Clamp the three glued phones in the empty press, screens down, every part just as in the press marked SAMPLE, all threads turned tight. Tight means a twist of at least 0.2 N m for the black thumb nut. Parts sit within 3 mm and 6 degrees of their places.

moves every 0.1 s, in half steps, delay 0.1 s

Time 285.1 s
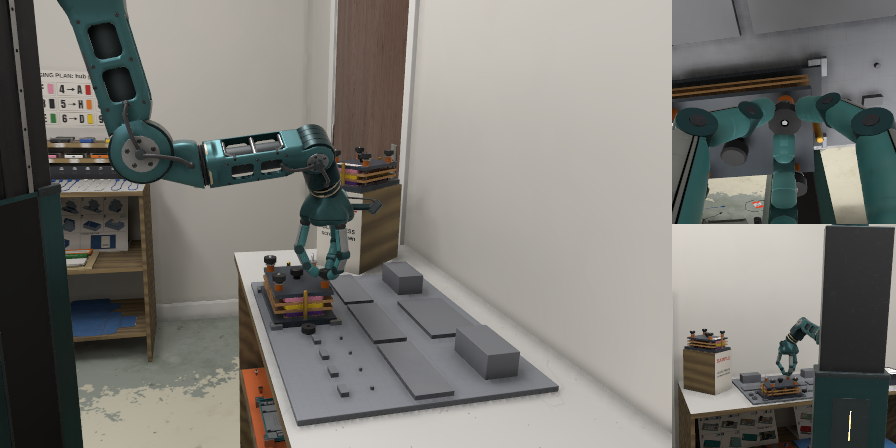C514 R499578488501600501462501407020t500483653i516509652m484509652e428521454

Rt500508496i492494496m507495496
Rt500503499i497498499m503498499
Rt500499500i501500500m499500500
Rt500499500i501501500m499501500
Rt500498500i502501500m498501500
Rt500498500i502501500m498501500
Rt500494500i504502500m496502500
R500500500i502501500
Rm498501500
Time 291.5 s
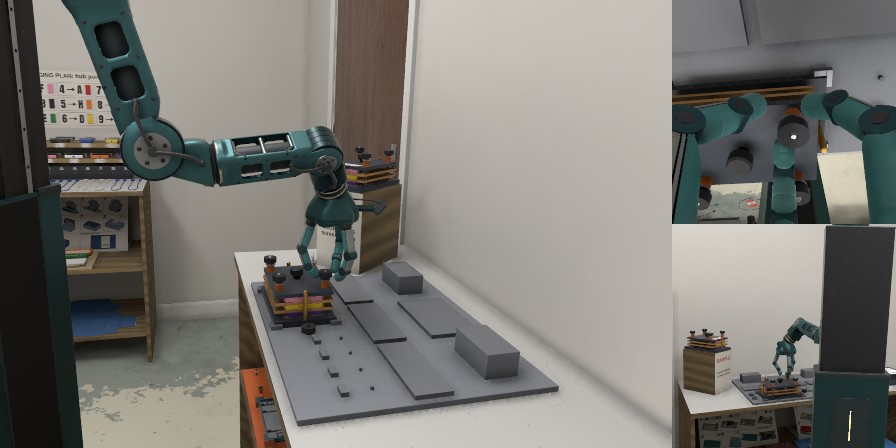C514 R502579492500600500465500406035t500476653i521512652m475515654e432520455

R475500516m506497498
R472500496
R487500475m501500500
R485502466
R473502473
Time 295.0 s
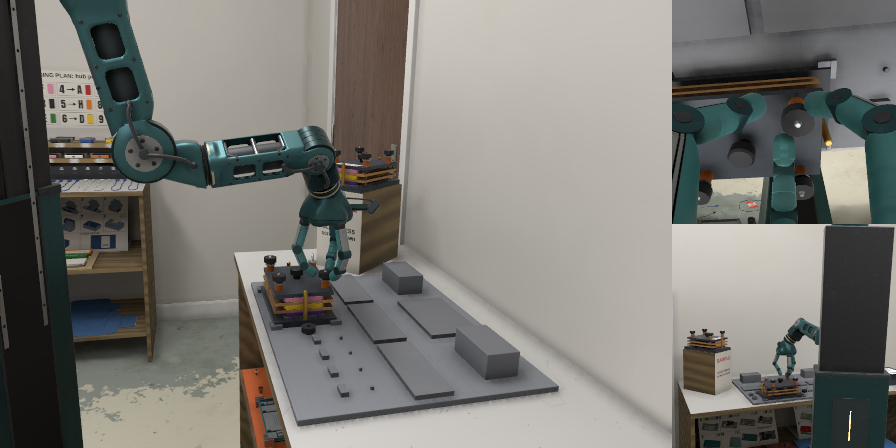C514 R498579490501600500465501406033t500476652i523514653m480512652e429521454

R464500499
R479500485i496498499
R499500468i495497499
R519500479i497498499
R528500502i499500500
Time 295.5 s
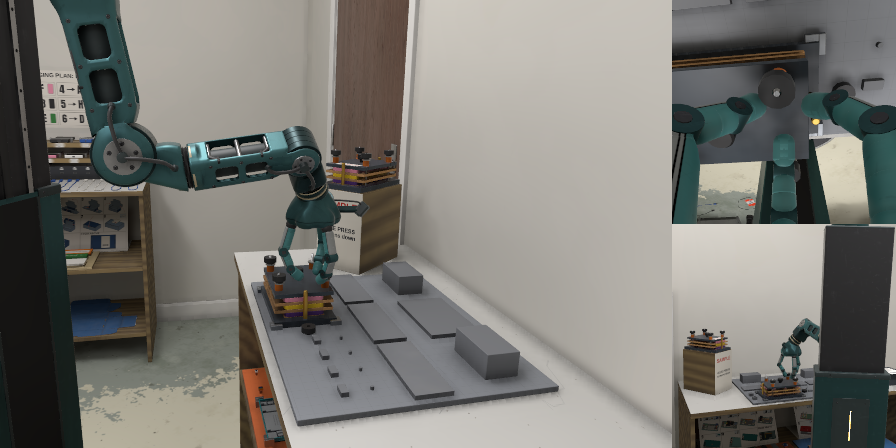C514 R493578485500600501465501406032t500475652i520512652m479512652e423522452

R537500503i501501500
R542500489
R531500475
R520500470t500504499
R525500490t500506499
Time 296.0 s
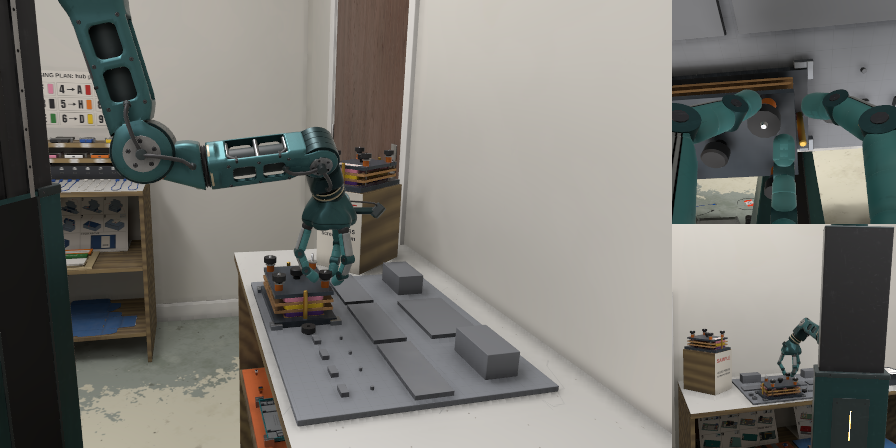C514 R500579484500600501466501406035t500471653i521512652m479512652e429521453

R527500513
R508500524
R485500523t500499500
R478500528
R487500537
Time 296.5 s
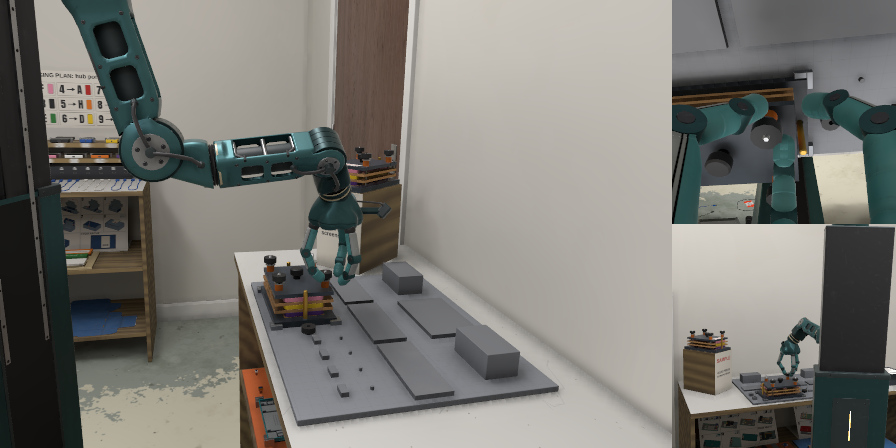C514 R502579486500600500465500406032t500477652i521512652m478513653e432520454

R507498537
R518498532m503498499
R499500526
R475500516m505497498
R474500494
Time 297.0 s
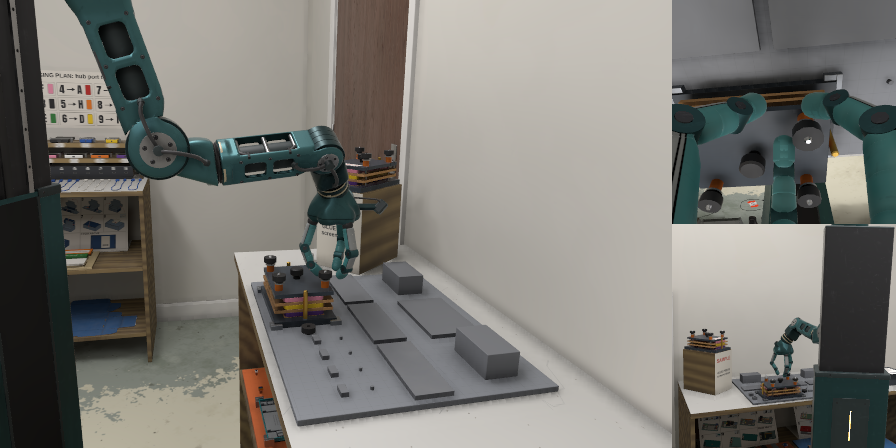C514 R501579494500600500465500406033t500476652i521512652m478513653e433520456

R487500475m501500500
R484502467m499500501
R473502473
R465502486
R463500497i496498499
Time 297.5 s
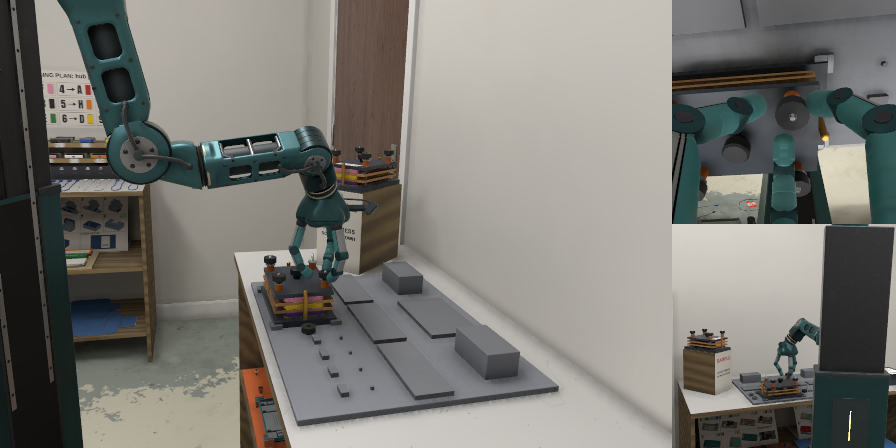C514 R496579489501600500465501406034t500476652i524514653m479512653e427521454

R479500485
R499500468i495497499
R518500480i498499499
R527502500
R537500503i501501500
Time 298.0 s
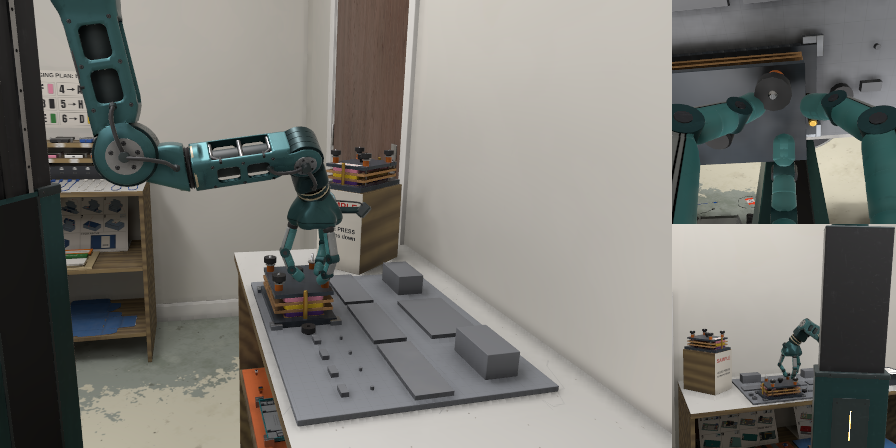C514 R494579486499600501466500406031t500476652i520512652m479512653e423522452

R543500491
R534500475
R522500469t500504499
R523500488t500506498
R527500513t500507498
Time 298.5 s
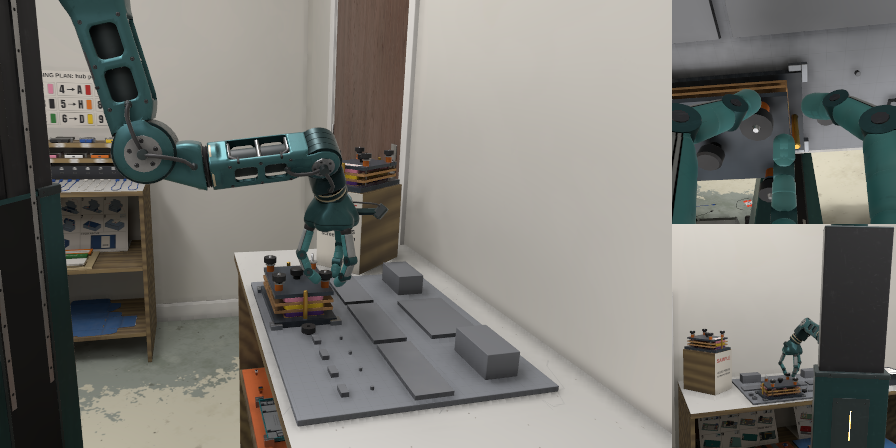C514 R501579483500600501465500406034t500473653i521512652m479512653e430521453

R510498525t500502499
R486500522t500499500
R478500528
R485500538
R505498541m501499499
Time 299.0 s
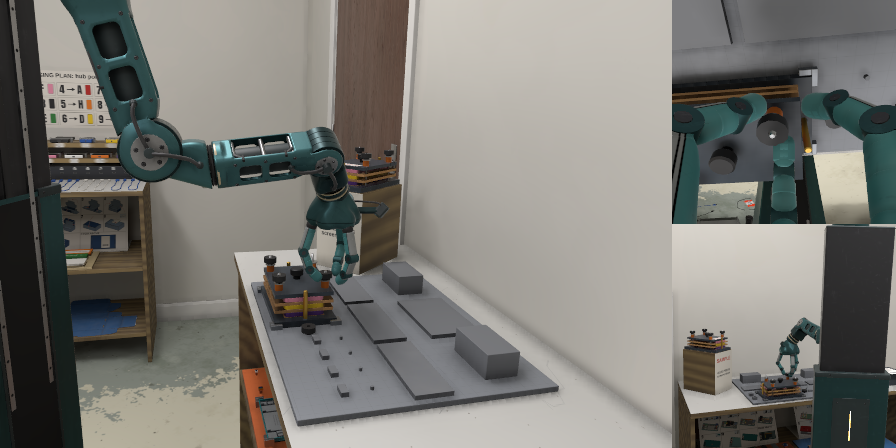C514 R501579487500600500466500406034t500476652i521512652m477514654e431520454

R517498534
R499500526m504497498
R473500514m505497498
R473500493
R486500473m500500501
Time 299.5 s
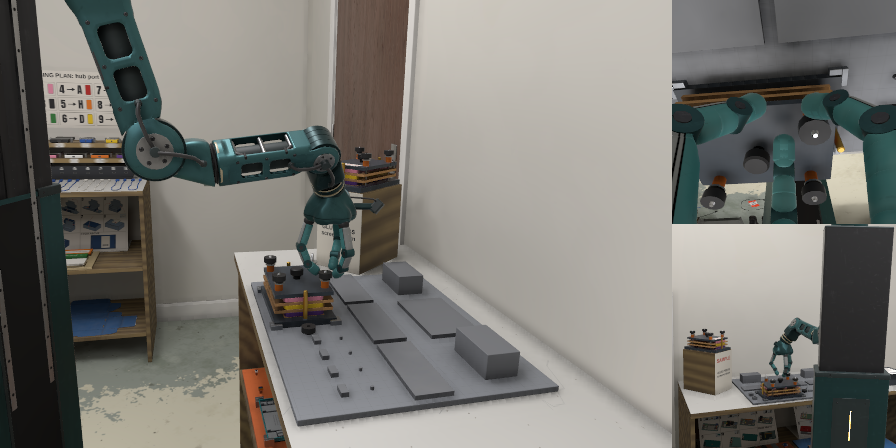C514 R499579495500600500465500406032t500476652i521512652m479512652e431520456

R484502467m499500501
R473502473
R465502486
R465500496i496498499
R479500485i495497499
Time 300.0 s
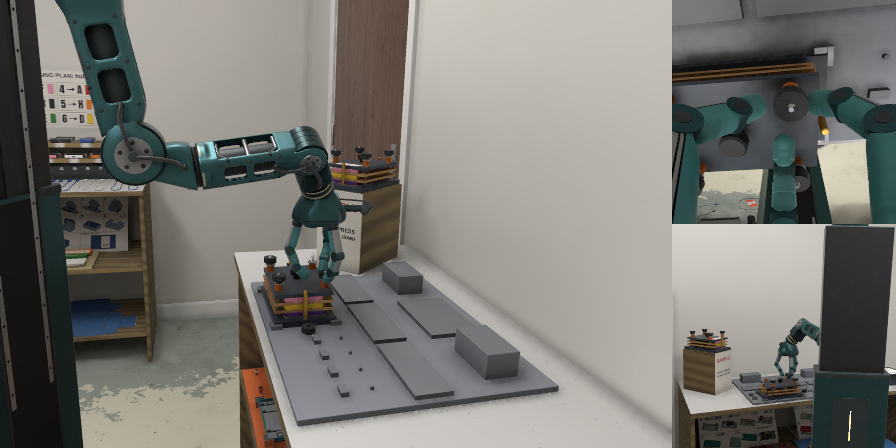C514 R494578489500600500465501406035t500476652i525514653m479512653e425521453

R499502468
R518500480i499499500
R528500502
R537500503t500501500i501501500
R543500491
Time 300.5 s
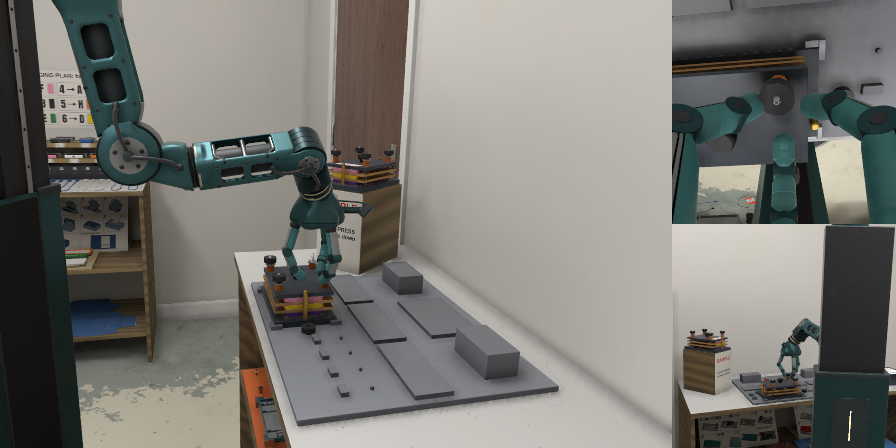C514 R495579487500600501466500406032t500474652i520512652m479512653e425522453

R534500475t500502500
R522500469
R509500489t500506499
R504500512t500507498
R491498529t500506498
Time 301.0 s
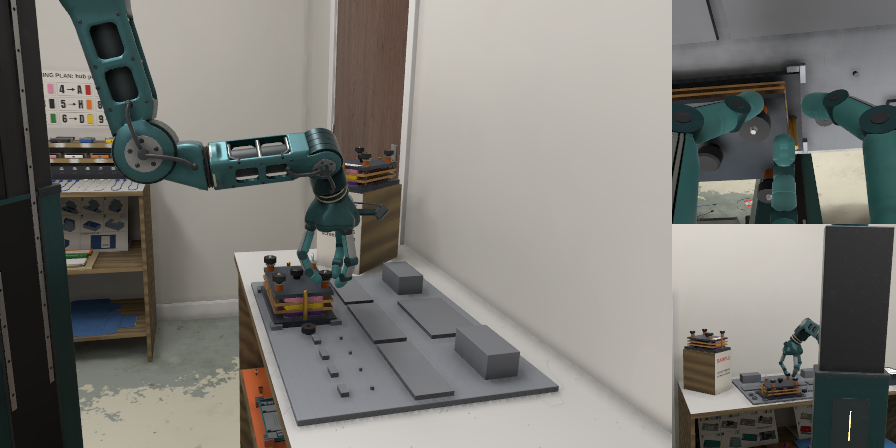C514 R501579483500600501465500406033t500474653i521512652m479512653e430521453

R482498530
R484500519
Rt500501500
R500500500t500499500
Rt500498501
